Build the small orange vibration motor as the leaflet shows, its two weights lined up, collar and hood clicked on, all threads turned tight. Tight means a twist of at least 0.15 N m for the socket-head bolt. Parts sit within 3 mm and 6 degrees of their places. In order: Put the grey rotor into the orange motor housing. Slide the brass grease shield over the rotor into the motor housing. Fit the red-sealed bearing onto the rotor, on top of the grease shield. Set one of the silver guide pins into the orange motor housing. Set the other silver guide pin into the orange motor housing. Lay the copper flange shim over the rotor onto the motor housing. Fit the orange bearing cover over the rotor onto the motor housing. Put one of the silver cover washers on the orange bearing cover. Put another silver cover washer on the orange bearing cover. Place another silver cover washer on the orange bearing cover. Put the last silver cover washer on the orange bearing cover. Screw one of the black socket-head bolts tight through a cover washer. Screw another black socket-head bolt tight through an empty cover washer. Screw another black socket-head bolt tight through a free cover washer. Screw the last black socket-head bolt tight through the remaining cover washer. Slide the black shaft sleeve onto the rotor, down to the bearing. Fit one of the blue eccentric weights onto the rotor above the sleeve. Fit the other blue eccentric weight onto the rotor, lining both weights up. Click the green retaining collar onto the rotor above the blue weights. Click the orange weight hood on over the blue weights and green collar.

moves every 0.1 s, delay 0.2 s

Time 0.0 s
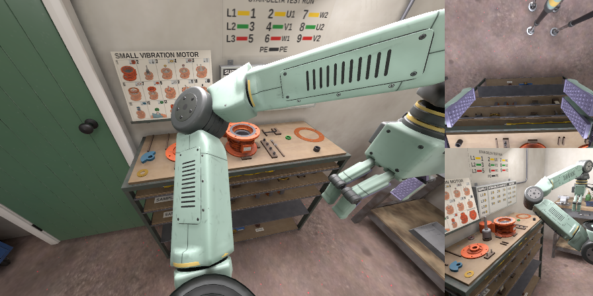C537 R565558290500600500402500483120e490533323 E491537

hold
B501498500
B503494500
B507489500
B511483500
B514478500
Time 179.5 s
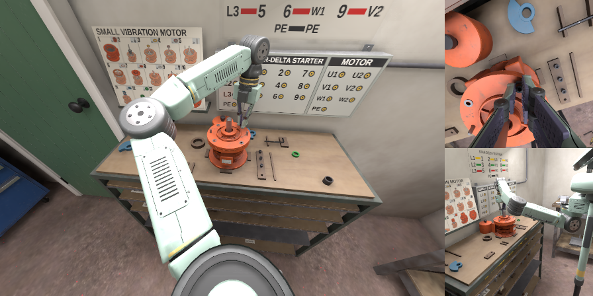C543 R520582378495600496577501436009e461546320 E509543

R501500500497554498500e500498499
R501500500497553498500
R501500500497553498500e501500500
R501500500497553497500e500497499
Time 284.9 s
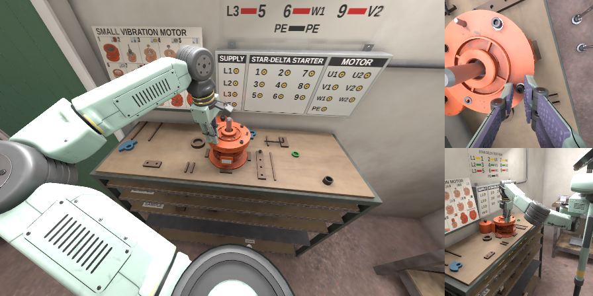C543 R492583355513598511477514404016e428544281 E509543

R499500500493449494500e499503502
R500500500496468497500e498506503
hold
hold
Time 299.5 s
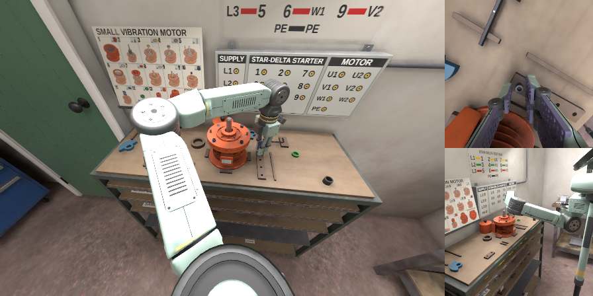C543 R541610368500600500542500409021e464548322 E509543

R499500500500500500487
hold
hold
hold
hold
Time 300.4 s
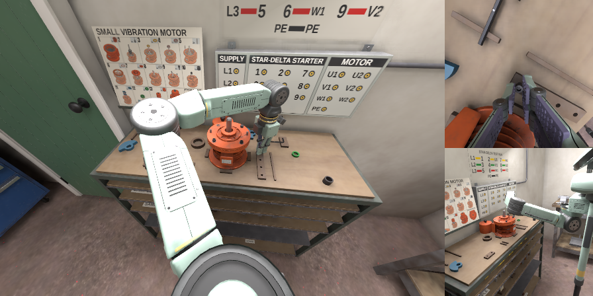C543 R541610368500600500542500409011e464548322 E509543

hold
hold
hold
hold
R500494500
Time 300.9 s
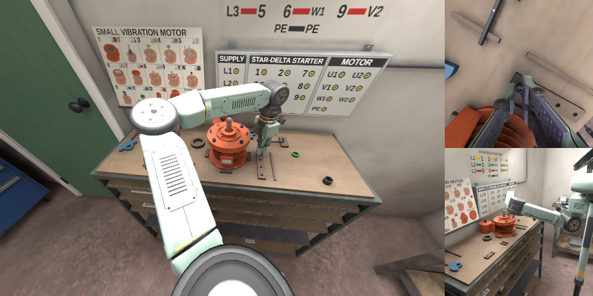C543 R541610368500600500542500409009e464548322 E509543

R500488500
R500485500
R500484500
R496477501e499495498
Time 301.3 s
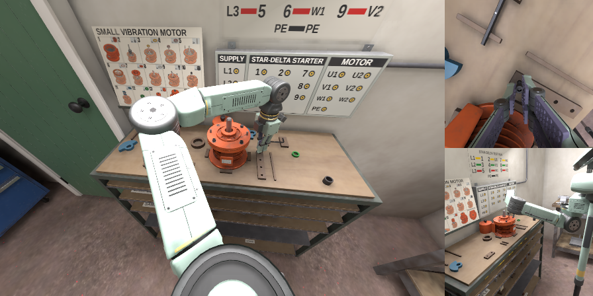C543 R541605368500600500542500409009e464546321 E509543

R491468503e497501499
R487459504e497496497
R485452504
R484448504
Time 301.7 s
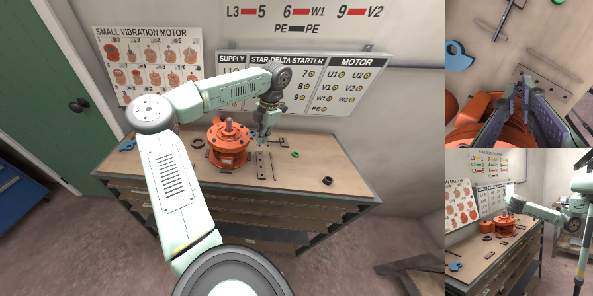C543 R538592369500600500542500409009e463545320 E509543

R483448504500498500500
R482450505500491500500
R481452506500481501500
R483464505499469501500
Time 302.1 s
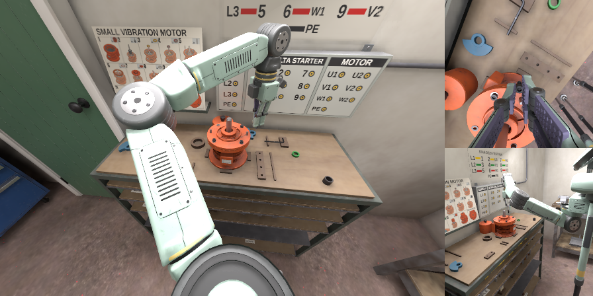C543 R530570371501600500547500412009e464536316 E509543

R486481504500460500500e501489493
R488493504500456500500e497498497
R490498503500455500500e497499498
R492500502500454501500e497502499
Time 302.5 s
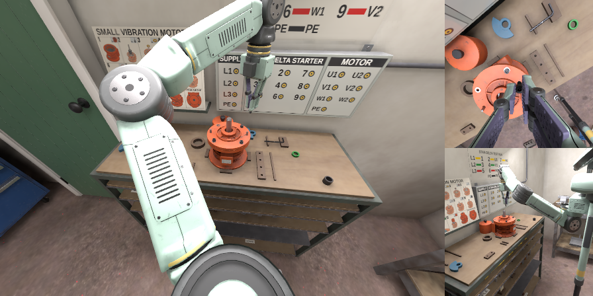C543 R524559373501600500586499449009e464530312 E509543

R492501502500455501500e497499498
R491501503500454500500e496498496
R490500503500454500500e496501498
R491500502500454500500e496499497
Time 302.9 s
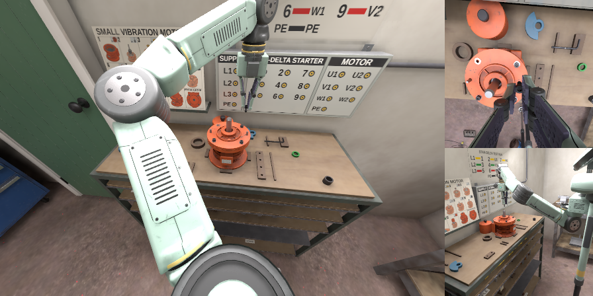C543 R520559374500600500599500515009e463530311 E509543

R492500502500456500500e496499497
R492500502500456500500e496500498
R491500503500455500500e497499498
R491500503500454501500e497503500
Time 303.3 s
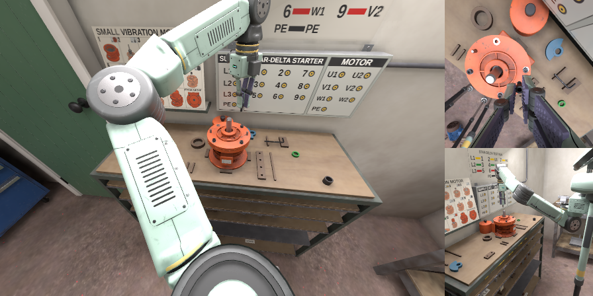C543 R516559374500600500568500573009e461530310 E509543

R491500502500456501500e497500498
R491500502500454500500e497495494
R490501503500455500500e496500497
R486506504500456500500e493504498
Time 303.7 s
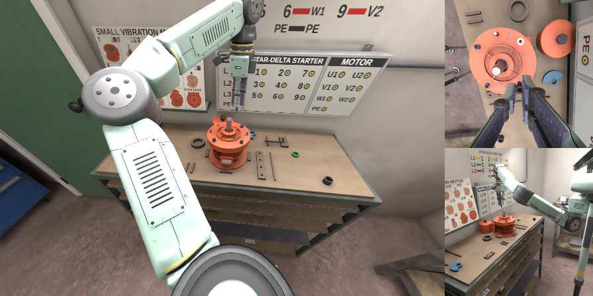C543 R512559375500600500505500600009e460529309 E509543

R480513506500459500500e489503494
R472524507500473500500
R467533508500487500500
R472535508500496500500
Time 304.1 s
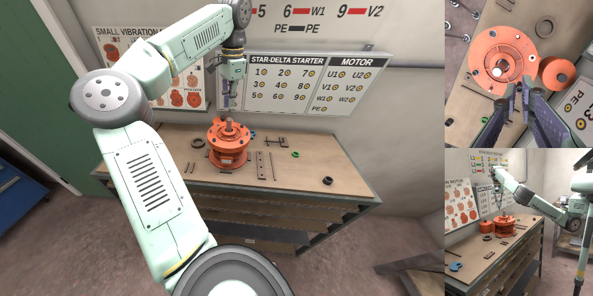C543 R504565378500600500452500588009e455531307 E509543

R483529505
R492517502
hold
hold
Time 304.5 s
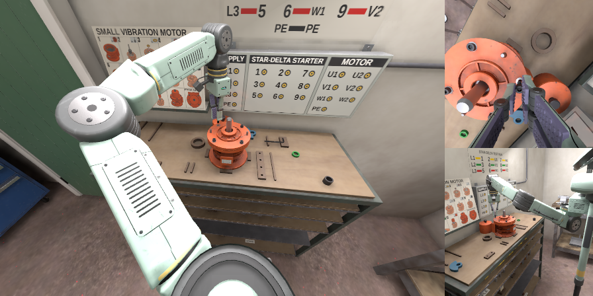C543 R495577380500600500449500586009e449536305 E509543

hold
R501500500
R502501501
R502502501
R502503501
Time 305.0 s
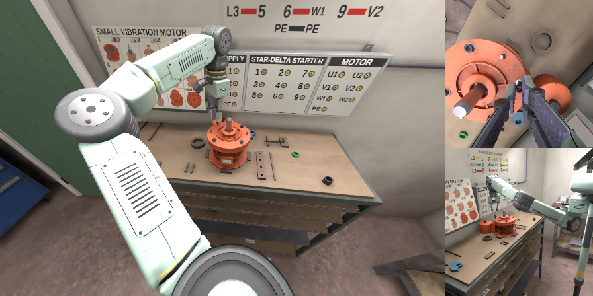C543 R495577380500600500449500586009e449537305 E509543

R501503501
R501503500
R499502500
R498501499
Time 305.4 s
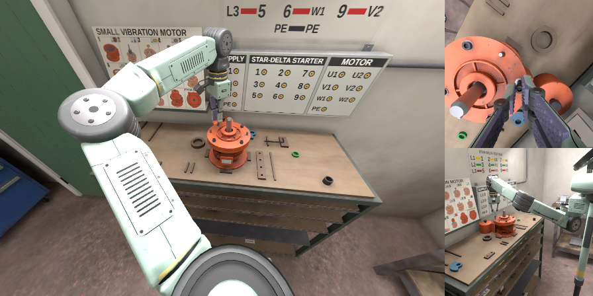C543 R496578380500600500449500586009e449537306 E509543

R498502498
R499503499
R499504500
R500505500
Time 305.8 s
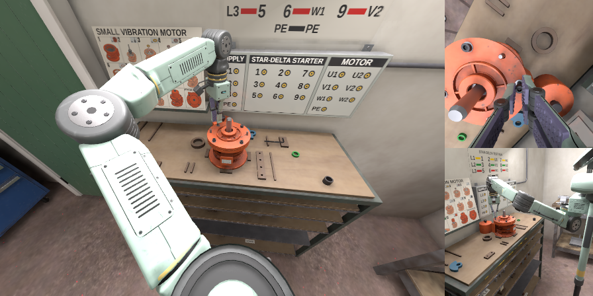C543 R495579380500600500449500586009e448537305 E509543

R500505500
R500505500
R500505500
R500505500
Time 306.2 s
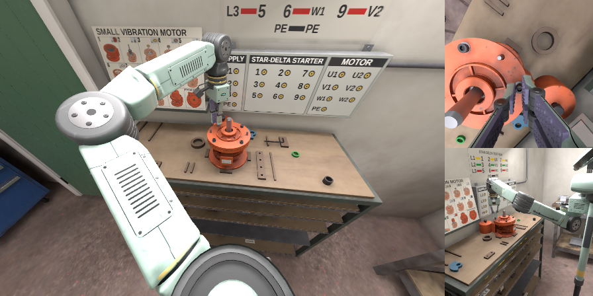C543 R495581380500600500449500586009e448538305 E509543

R500505500
R500499500
hold
hold
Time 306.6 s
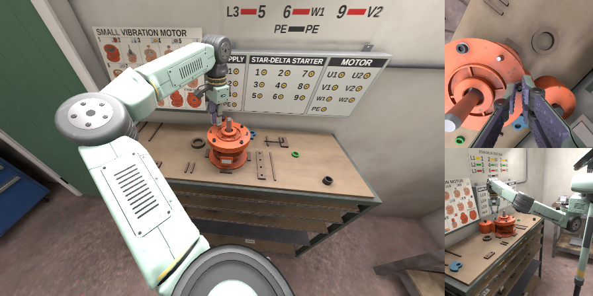C543 R495582380500600500449500586009e448538305 E509543

hold
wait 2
R500498500500522500500
R500498500500544500500
R500498500500552499500
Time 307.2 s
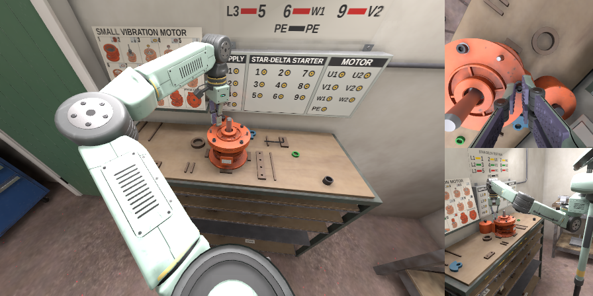C543 R495582380500600500460500592009e447539305 E509543

R500498500500554500500
R500498500500554500500
R500498500500554500500
R500498500500554499500
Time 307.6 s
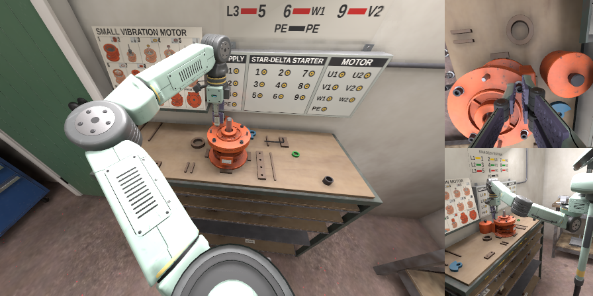C543 R495582380500600500537500593009e446544307 E509543

R500498501500553499500
R500498501500553500500e500502501
R500498501500553500500
R500498501500554499500
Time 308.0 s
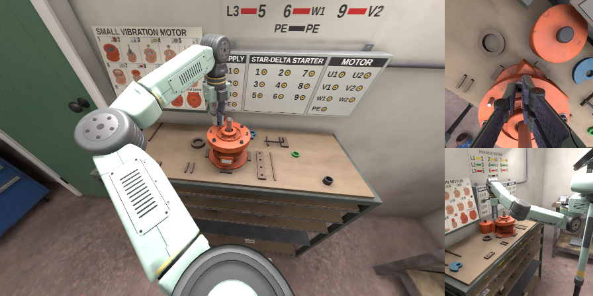C543 R495582380500600500593500538009e446548309 E509543

R500498501500554499500e500498499
R500497501501553500500e501492497
R500497501501554500500
R501497501500554500500e501503502
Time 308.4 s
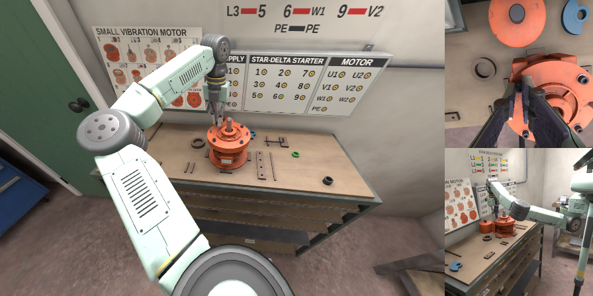C543 R495582380500600500591500460009e446548309 E509543

R501497501500554500500e501496499
R501497501500552499500
R501497501500552499500
R501497501500553499500e501496499
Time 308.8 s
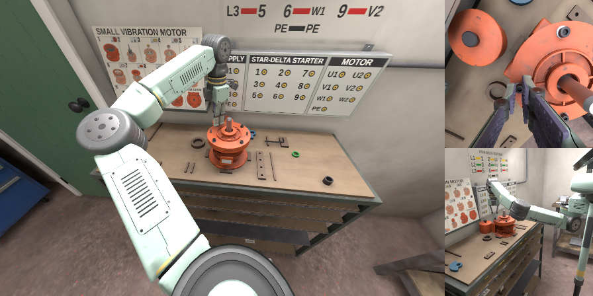C543 R495582380500600499534499406009e446548310 E509543

R501497500501554500500
R501497500501554500500
R501497500500555500500e501495498
R501497500500554500500
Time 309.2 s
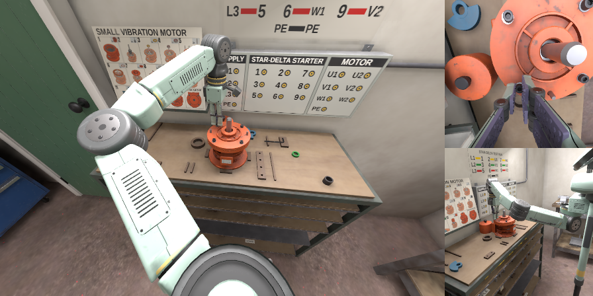C543 R495582380500600500457500410009e446549310 E509543

R501497500500553499500
R501497500500554499500e500498499
R501497500500554500500e501492497
R500497500501553500500
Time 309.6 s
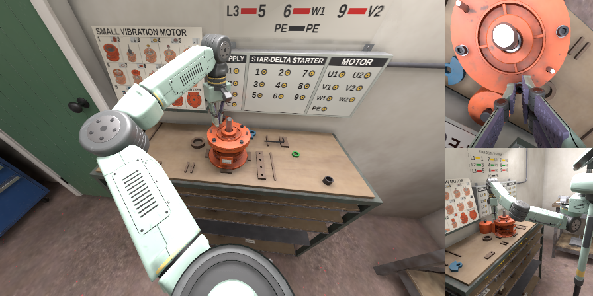C543 R495582380501600499405500469009e446549309 E509543

R500497500500549500500
R500497500500531500500
hold
R501497500501502500500
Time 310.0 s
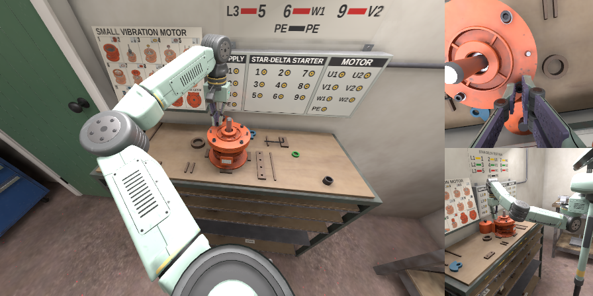C543 R495582380500600499406500534009e446550310 E509543

hold
hold
R500500500500500500500
hold
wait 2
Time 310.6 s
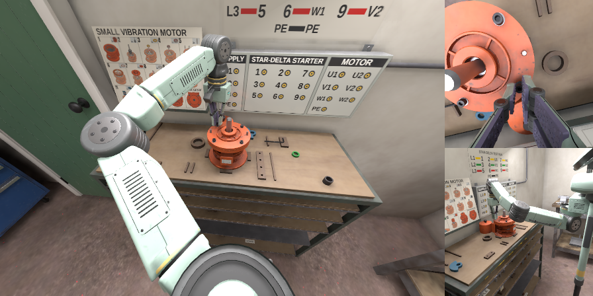C543 R495582380500600500407500536009e446550310 E509543

R500497500500475500507
R501497501500451500500
R500498500500443500500
R500500501499442500500
R499501501499442500500
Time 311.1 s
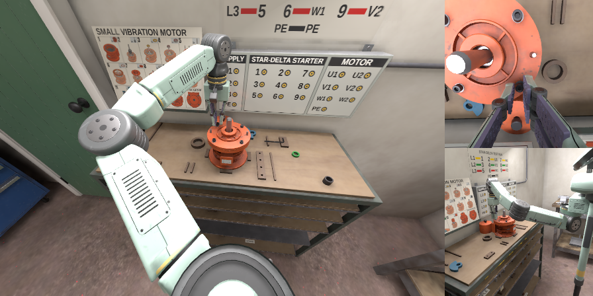C543 R495581380500600500400500490016e447547309 E509543

R499501501499441500500
R499500500500442500500
R499500500499443500500
R500500500499441501500e504484493
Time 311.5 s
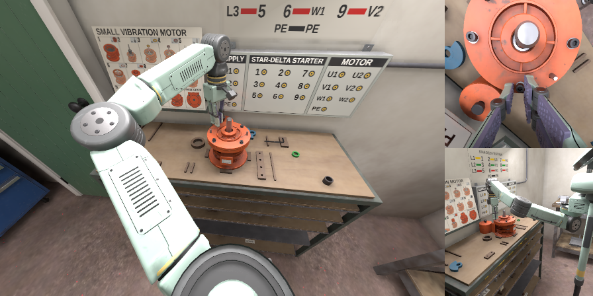C543 R495581380501600498443499418016e447542307 E509543

R499500500499442501500e502490496
R499499500499443501500e500498498
R499500500499443500500e499499499
R500501500499443501500e499501500
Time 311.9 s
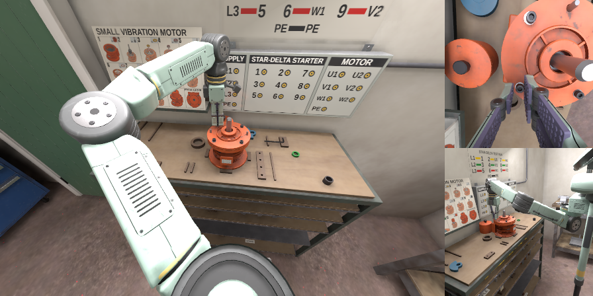C543 R495581380501600498527498404016e448538306 E509543

R500500499498442501500e500501501
R500500499498442501500e499502501
R499500499499442501500
R500500500499442502500e499501500
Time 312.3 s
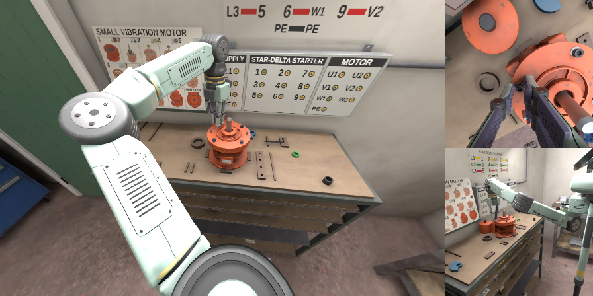C543 R495581380502600497590497458016e448539306 E509543

R500500500498442502500
R501501500498443501500e500502501
R500500499498443501500e499501500
R500500499498442502500e500502501
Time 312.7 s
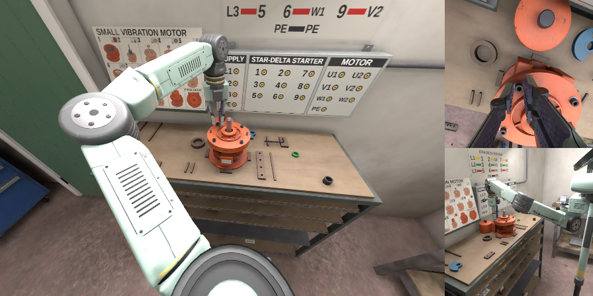C543 R494582380503600497591499542016e448538305 E509543

R500500500498441502500e501499501
R501501500498443502500e501499501
R500500500497442502500e501500501
R501500500497441502500
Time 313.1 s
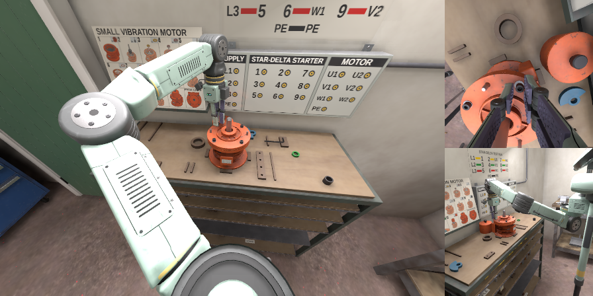C543 R495582380503600496528503596016e448538305 E509543

R501500500498446502500
R500499500499466501500
hold
R500501501500498500500
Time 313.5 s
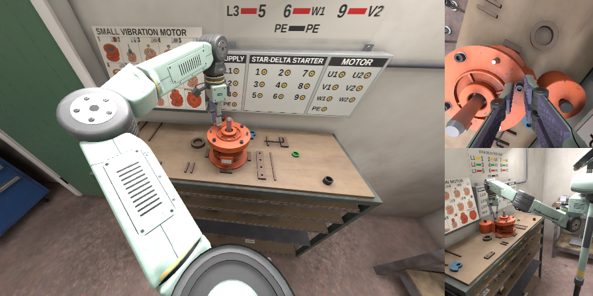C543 R495582380504600495449506586016e450535304 E509543

hold
hold
hold
R500500500500504500492
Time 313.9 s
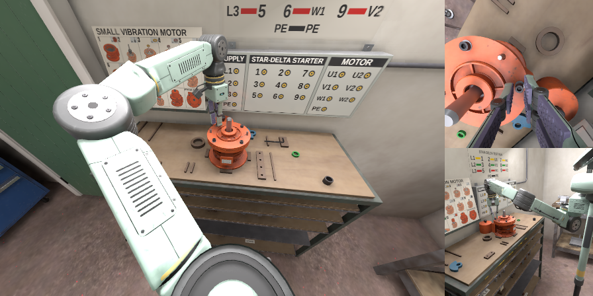C543 R495582380504600496446506584016e450535304 E509543

R500500500501522499500
R500500500501542498500
R499500500502551498500
R499500500502553497500
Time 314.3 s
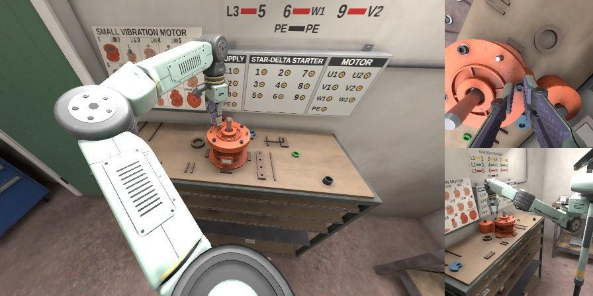C543 R495582380504600496466506594011e449537305 E509543

R499500500502554497500
R500500500502553498497e497517507
R500500500502553498500
R500500500502553497500
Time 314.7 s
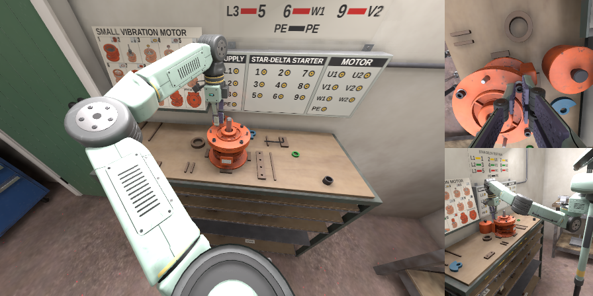C543 R495582380504600495543503590010e447544308 E509543

R500500500502552497500
R500500501502554497500e500504502
R500500501502553497500e500499500
R500500501502552497500
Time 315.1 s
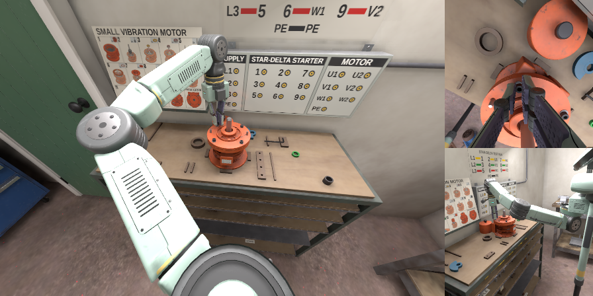C543 R494582380504600495595498531009e447548310 E509543

R500500501502553497500e500501501
R500500501502554497500e500498499
R500500501502553497500
R501500501502552497500e500500500
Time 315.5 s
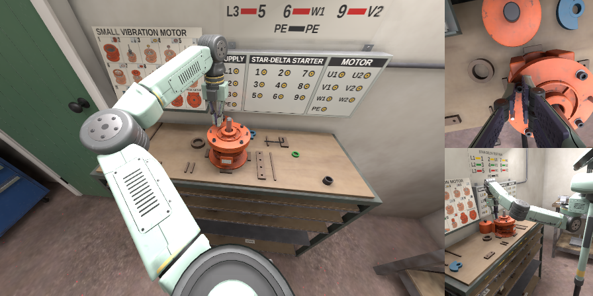C543 R494582380504600495588495454009e447548310 E509543

R501500501502553497500e500497499
R501500500502553497500
R501500500502553497500e500501500
R501500500502552497500e500497499
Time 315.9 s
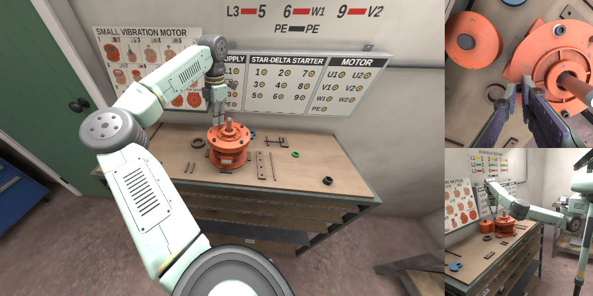C543 R495582380504600495529494404009e447549310 E509543

R501500500502553497500
R501500500502553497500e500498499
R501500500502554497500
R501500500502553497500e499504501
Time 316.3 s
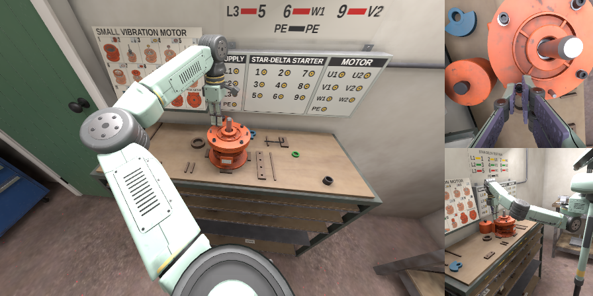C543 R495582380504600495452497412009e447548310 E509543

R501500500502554497500e499498499
R501500500502554497500
R500500500502552497500e499505501
R500500500502549497500
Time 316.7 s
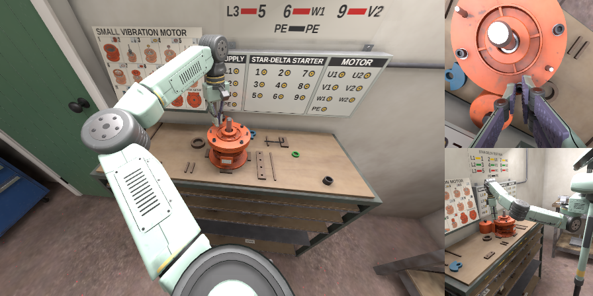C543 R495582380503600495403502474009e447549310 E509543

R500500500501531498500
hold
hold
hold
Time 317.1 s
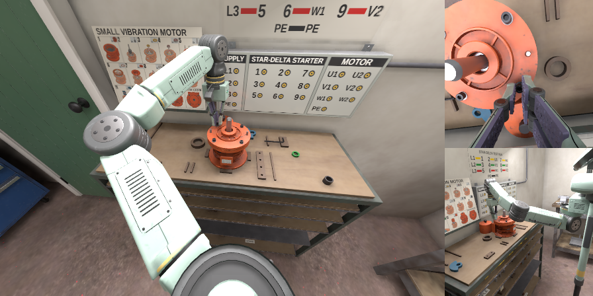C543 R495582380503600495405505530009e447550311 E509543

R501500500499476501507
R501500501498453502500
R500500501498444502500
R499500500498443502500
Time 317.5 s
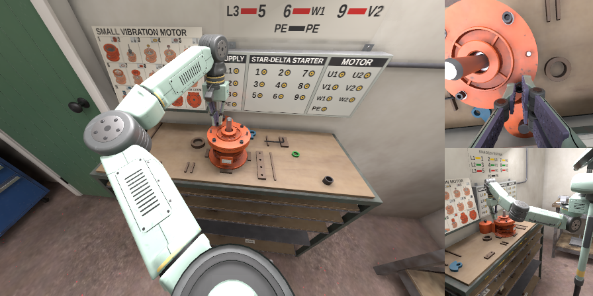C543 R495582380504600495400504506011e447549311 E509543

R499500500497442503500
R500500500497443503500e503484495
R500500501497443503500
R499500500497442503500
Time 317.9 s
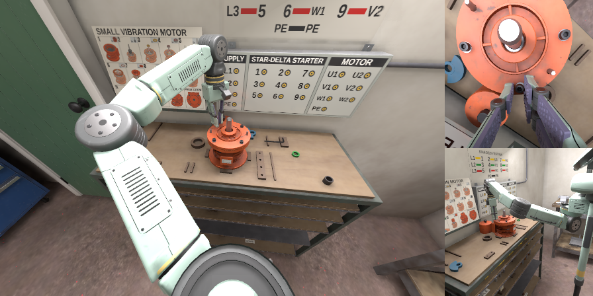C543 R495582380504600494430499429016e448543308 E509543

R499500500497443503500
R499500500497442503500e501494497
R499499500498443503500
R499500500497442504500e499502500
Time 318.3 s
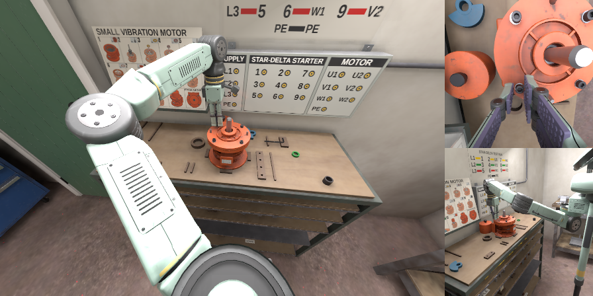C543 R495582380505600493508493401016e449538307 E509543

R500500499497442504500
R500501500497443503500e499503501
R499500499497442503500
R499500500496443503500e500501501
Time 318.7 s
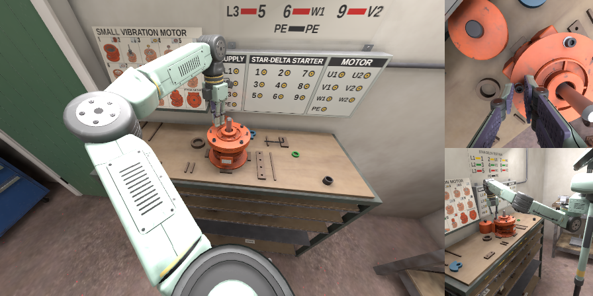C543 R495582380505600493581492442016e449538306 E509543

R500500500496444504500e500501501
R501501500496442504500e500502501
R500500499496442504500e500499500
R500499499496442504500e500501501
